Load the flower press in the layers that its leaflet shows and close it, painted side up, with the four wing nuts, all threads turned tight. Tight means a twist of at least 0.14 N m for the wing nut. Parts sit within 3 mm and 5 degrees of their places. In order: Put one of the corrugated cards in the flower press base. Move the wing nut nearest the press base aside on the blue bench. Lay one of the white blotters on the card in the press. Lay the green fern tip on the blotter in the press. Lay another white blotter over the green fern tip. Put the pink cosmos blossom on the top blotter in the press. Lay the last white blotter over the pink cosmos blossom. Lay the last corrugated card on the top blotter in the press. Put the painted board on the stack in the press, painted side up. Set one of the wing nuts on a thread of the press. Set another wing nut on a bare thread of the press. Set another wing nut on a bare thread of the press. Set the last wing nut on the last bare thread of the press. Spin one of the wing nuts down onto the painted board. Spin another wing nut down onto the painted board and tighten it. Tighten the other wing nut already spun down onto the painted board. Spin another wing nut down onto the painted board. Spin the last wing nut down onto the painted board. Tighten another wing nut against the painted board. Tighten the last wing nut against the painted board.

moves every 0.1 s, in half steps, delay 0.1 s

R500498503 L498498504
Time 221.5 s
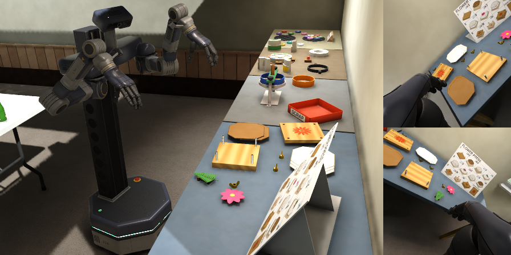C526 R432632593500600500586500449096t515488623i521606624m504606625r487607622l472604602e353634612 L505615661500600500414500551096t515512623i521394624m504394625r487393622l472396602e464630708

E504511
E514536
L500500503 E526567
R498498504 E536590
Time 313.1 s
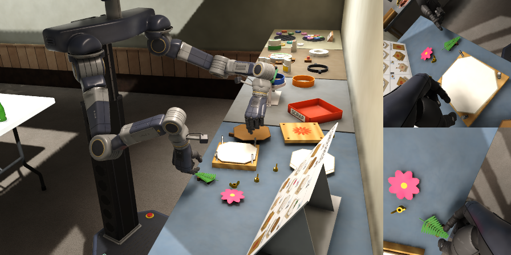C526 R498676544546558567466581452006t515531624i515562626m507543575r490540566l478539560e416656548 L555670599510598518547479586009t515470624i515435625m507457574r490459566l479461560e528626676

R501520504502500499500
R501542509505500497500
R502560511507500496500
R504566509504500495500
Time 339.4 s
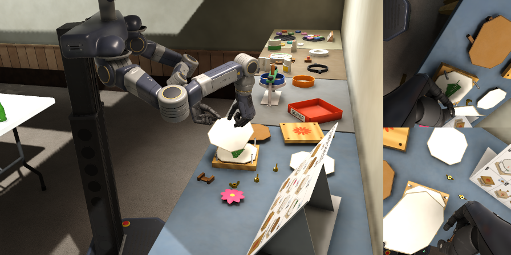C526 R533649576444574536563567460009t515530625i515564626m507543574r490540566l478539559e480608525 L520662611581512443510401493000t515461625i517449625m506455564r490458557l479459552e488633710

hold
R489498480 L496494496500492498500
R479498457 L496492492498484498500
R472500433e459482459 L494502484498476496500
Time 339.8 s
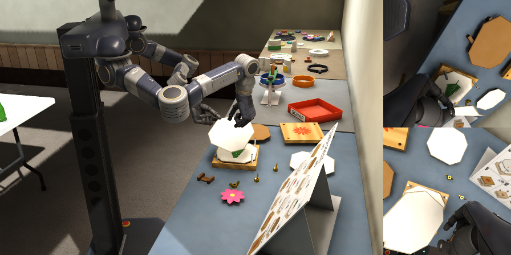C526 R533649574444574536563567460009t515530625i515564626m507543574r490540566l478539559e479608524 L520662611583511445509401493000t515461625i517449625m506455564r490458557l479459552e488633708

R468500417e449478453 L495514480498468494500
R466500411e445488457 L493522480496466494500
R466500413e445496463 L496520482496468494500
R468498419 L496516488498474494500
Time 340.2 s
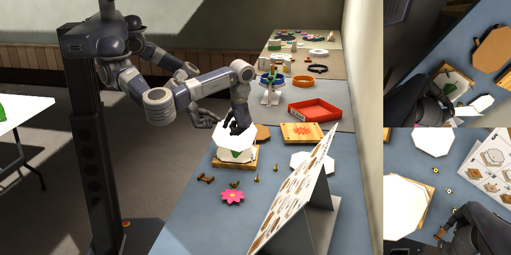C526 R526650557444574536563567460009t515530625i515564626m507543574r490540566l478539559e468605514 L520664607593508463507400497000t515461625i517449625m506455564r490458557l479459552e488640695

R470498429 L496510494500482496500
R477498447
R485500466 L498500502
R494498486
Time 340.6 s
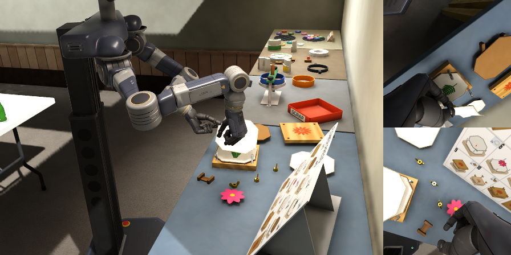C526 R520650541444574536563567460009t515530625i515564626m507543574r490540566l478539559e458606509 L520667606597505477505400499000t515461625i517449625m506455564r490458557l479459552e487643687

R498498498
R498498502
hold
L498498500498500502500
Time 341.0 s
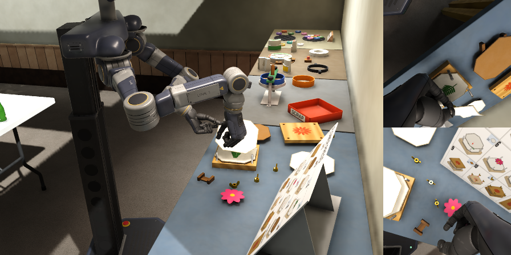C526 R520650539443574536563567460009t515530625i515564626m507543574r490540566l478539559e457606508 L520667606597505476505400499000t515461625i517449625m506455564r490458557l479459552e487643687

L500496500496494508500
L504496500494488514500
L506496498491484520500
L506494496489482524500
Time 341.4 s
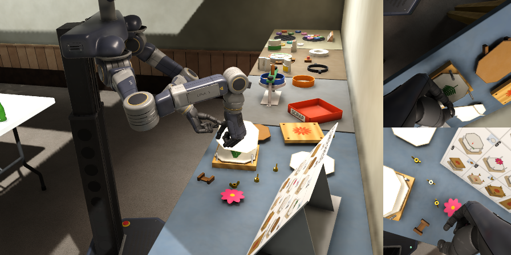C526 R520650539443574536563567460009t515530625i515564626m507543574r490540566l478539559e457606508 L521667605598512482512401502000t515461625i517449625m506455564r490458557l479459552e487643686

L506494496487482524500
L508496498485482524500
L510498500483486524500
L510498500483494524500
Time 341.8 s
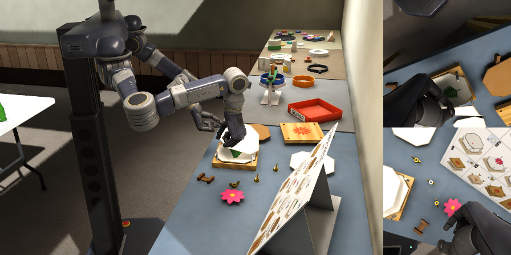C526 R520650539443574536563567460009t515530625i515564626m507543574r490540566l478539559e457606508 L523667605595529493530406516000t515461625i517449625m506455564r490458557l479459552e487644682

L510502502483500524500
L510504502483504524500
L510504502483506522500
L510504502485508520500
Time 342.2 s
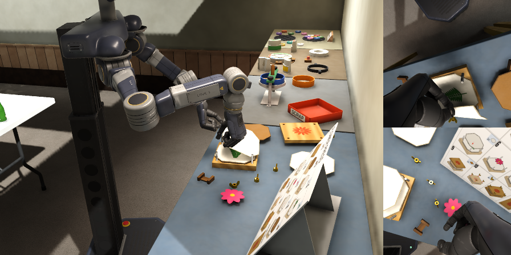C526 R520650539443574536563567460009t515530625i515564626m507543574r490540566l478539559e457606508 L525668604588545488547416527000t515461625i517449625m506455564r490458557l479459552e485645685

L506504502486506516500
L502502502490504510500
L500500502
hold
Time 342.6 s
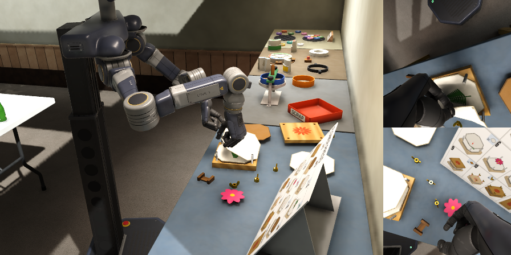C526 R520650539443574536563567460009t515530625i515564626m507543574r490540566l478539559e457606508 L526669604583553480556424532000t515461625i517449625m506455564r490458557l479459552e484646688

hold
L500498504500500500500t501495498i500502499
L500496504t500499500i500499500
L500494504t500501500
L500494504t500502500i499496501
